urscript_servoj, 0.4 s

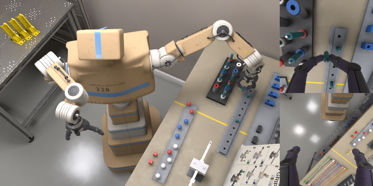R joints 157 -10 -146 67 -65 84 60, 387 -131 1258, 0 0 -100, 0 100 0, 126, tips 0 -74 146, 0 74 147. L joints 22 118 -66 83 -50 31 -46, 108 716 952, 1 0 -100, 49 87 0, 8, tips 0 13 145, 0 -12 146. Torso joints 517. Base. Camera 851 146 2365, -50 -1 -87, 12 99 -8
servoj([2.7438, -0.1807, -2.5497, 1.1703, -1.1294, 1.4743, 1.0533]) # right
rq_move(0) # right
set_thumb([0.000, -0.074, 0.146]) # right
set_index([0.000, 0.074, 0.147]) # right
servoj([0.3893, 2.0681, -1.1488, 1.4507, -0.8765, 0.5387, -0.8039]) # left
rq_move(238) # left
set_thumb([0.000, 0.013, 0.145]) # left
set_index([0.000, -0.012, 0.146]) # left
set_torso([0.517])
set_base([0.000, 0.000, 0.0000])

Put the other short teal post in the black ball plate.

servoj([2.7420, -0.1816, -2.5509, 1.1683, -1.1284, 1.4737, 1.0536]) # right
servoj([0.5202, 2.2093, -1.4759, 1.4234, -0.7541, 0.6534, -0.9693]) # left
rq_move(255) # left
set_thumb([0.000, -0.007, 0.135]) # left
set_index([0.000, 0.017, 0.130]) # left
